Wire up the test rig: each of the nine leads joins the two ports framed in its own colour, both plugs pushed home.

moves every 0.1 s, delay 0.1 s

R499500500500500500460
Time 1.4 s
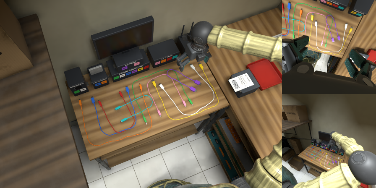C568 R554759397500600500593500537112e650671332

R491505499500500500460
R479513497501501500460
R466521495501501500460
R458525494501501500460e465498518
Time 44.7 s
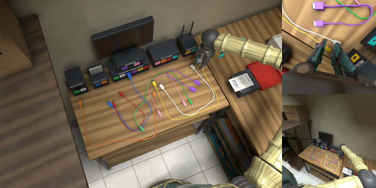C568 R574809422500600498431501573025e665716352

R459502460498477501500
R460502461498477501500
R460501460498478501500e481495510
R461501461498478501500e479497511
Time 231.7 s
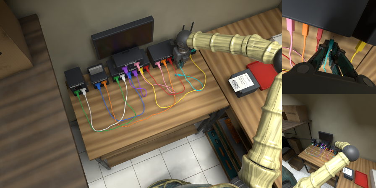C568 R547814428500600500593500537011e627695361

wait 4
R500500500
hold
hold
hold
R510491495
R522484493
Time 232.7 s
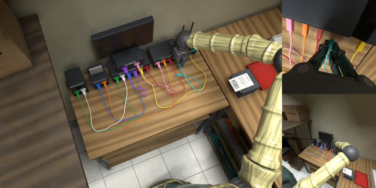C568 R547814428500600500593500537011e627695361

R534483498e531496487
R541488506e533503488
R545495514e531507490
R543499517e526509493
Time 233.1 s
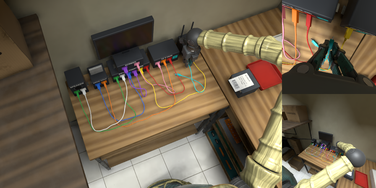C568 R561808427499600500593500537011e639693356

R531504517
R518511516
R507515516
R500514514
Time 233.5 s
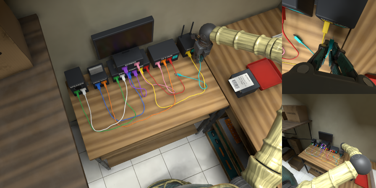C568 R575811436500600500593500537011e645699356

R498507508
hold
hold
hold
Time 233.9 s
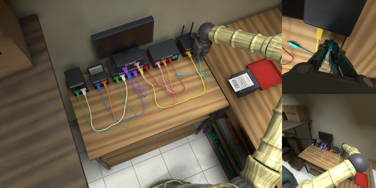C568 R575814439500600500593500537011e643700357

hold
hold
hold
R498499503
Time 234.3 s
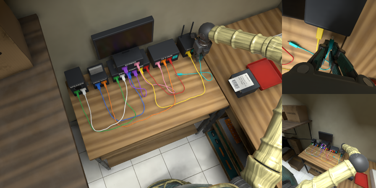C568 R575814439500600500593500537011e643700357

R497500505
R497500506
R497499507
R496499508
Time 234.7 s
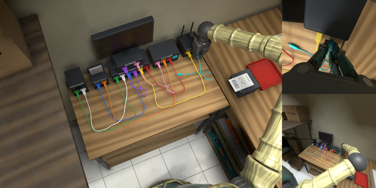C568 R574814441500600500593500537011e641701359

R495500509501500500500e496505504
R495499510502500501500
R495499512503500502500
R496499510503500501500
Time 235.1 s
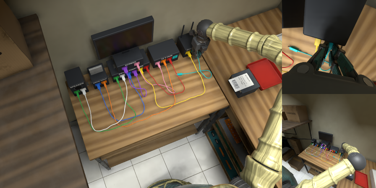C568 R573814444500600500593500537011e640702360

hold
R497499504501500500500
R499499500500500500500
R499499499
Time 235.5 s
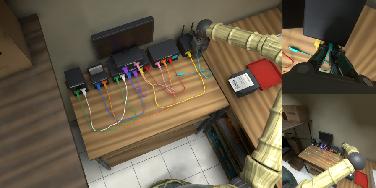C568 R573814444500600500593500537011e640702360

R500499499
hold
hold
R498499499500500500510
R498499499500500500508
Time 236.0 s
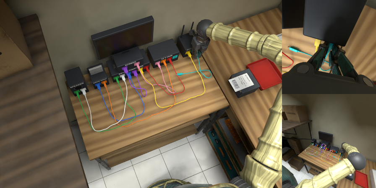C568 R573814444500600500593500537011e640702360

hold
R500499500
R501495499
R501486498
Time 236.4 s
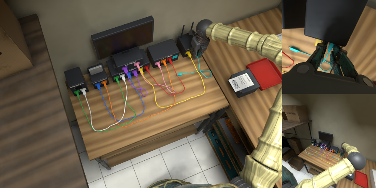C568 R573814443500600500593500537019e640702360

R502481491
R504483480500499500500e516490487
R500488476500489500500e518495489
R491494480499471500500e511502496
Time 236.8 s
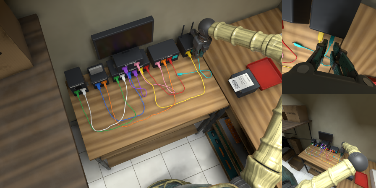C568 R574807438500600500592500539019e646698355

R483499485499459500500e505506501
R479501486500456500500e502508503
R478499485500455500500e500508504
R479499485500456500500e499507504
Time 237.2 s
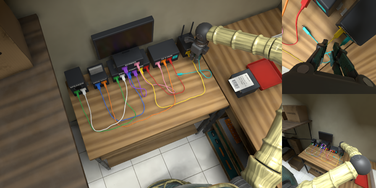C568 R568807432500600500560500580019e647700355

R479501485500456500500e500508504
R481500487500455500500e500508504
R482502486499465501500
R482507485499481501500
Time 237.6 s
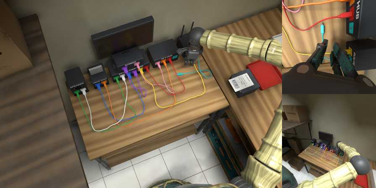C568 R559807425500600500491500600019e646703358

R485507487500492500500
R492503493
hold
hold
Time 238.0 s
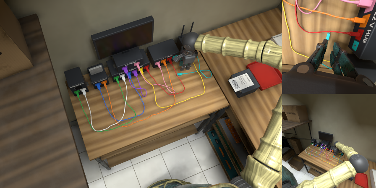C568 R554809421500600500479500598019e644703358

hold
hold
hold
R500512494500501500500
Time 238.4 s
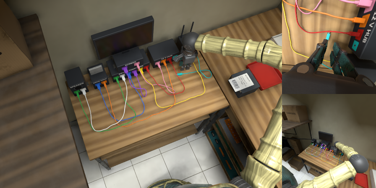C568 R554809421500600500480500598019e644703358

R501524490500502500500e502509503
R501530492
R500529497
R499524499
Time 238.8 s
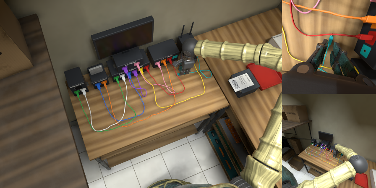C568 R554819418500600500481500598019e644706360

R500518500
R500509500
hold
hold
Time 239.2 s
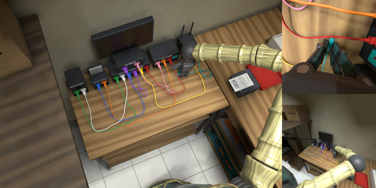C568 R554826418500600500481500598019e642709362

R500500499500500500481
hold
hold
hold
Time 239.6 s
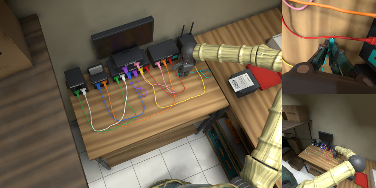C568 R554826418500600500481500598011e642709362

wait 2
R501494501500512500500e501498499
R502489502500524500500e501493497
R501486503500533500500e497488496
R498486504500539500500e492485497
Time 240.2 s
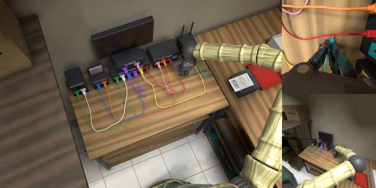C568 R555823419500600500505500600011e642706361

R495487504500542499500e488484498
R494488504500543499500e485483498
R494490504500543499500e484483498
R493490505500541500500e484484498
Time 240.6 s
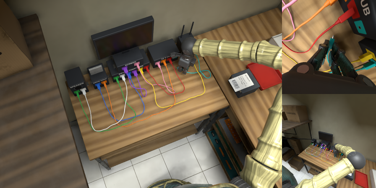C568 R553818420500600500557500582011e638700360

R493491506500536500500e484486499
R493494507500528500500e485491500
R492497511500516500500e486497503
R490499513e487503506
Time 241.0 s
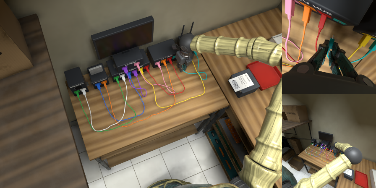C568 R550815424500600500592500539011e630695360

R493500509e492503505
Re497502502
R500499499501500500500
R499499499
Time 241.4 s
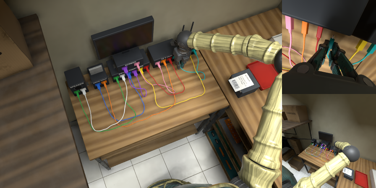C568 R548815427500600499593500538011e628696361

hold
hold
R499500502
R498499505
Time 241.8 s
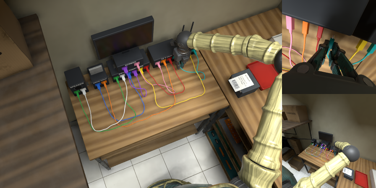C568 R548815427500600500593500537011e627695361

R497499507
R497499507
R497500508
R496500509501500500500
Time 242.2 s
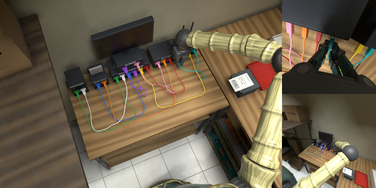C568 R547814430500600500593500538011e626696362

R495500511502500501500
R494500513503500502500e499504502
Re500503502
R497499508503500501500
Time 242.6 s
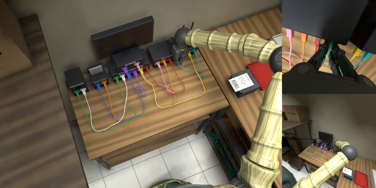C568 R546815432500600500593500538011e624698363

R499499504502500500500
R500499500501500500500
R500499499500500500500
R500499499
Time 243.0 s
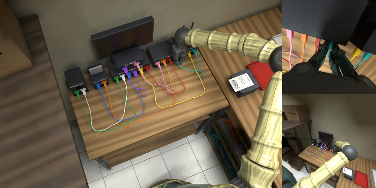C568 R546815432500600500593500537011e624697363

hold
hold
R499499499500500500510
R500499499500500500507
hold
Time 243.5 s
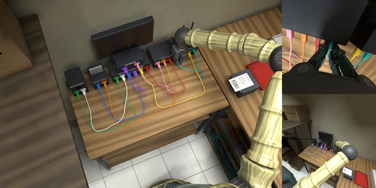C568 R546815432500600500593500537012e624697363

hold
R500495499
R500487498
R502478493500500500532e510491492
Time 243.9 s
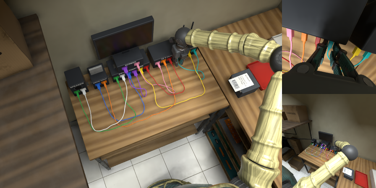C568 R546814432500600500593500537018e624696363

R505471485e517486487
R509464479500500500540e520480481
R510456475500500500540e522476477
R510453473500500500520e524475474
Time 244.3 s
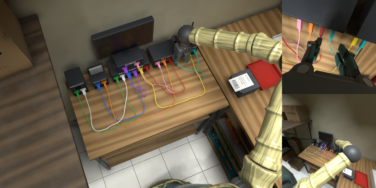C568 R548802426500600500593500537060e631690357

R511452472e524477474
R512454471e524479473
R512454471e523481473
R510459474499500499500e520485476
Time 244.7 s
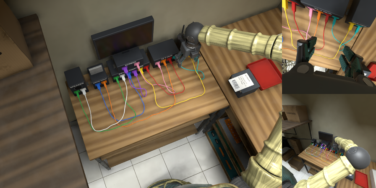C568 R554780413499600501593500537080e644678342

R508467479
R505480487
R502492495
R500499499
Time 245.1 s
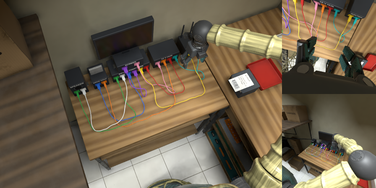C568 R557767405500600501593500538080e649674336

hold
hold
hold
hold
